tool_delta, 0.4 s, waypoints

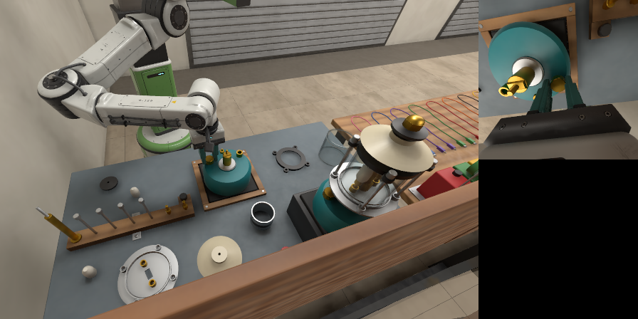R -78 538 486, 0 100 -1, -93 -1 -36, 28. Base. Camera 637, 3 75 67, 100 -4 0

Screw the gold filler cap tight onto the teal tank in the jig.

R500500500499500604472 B500500500
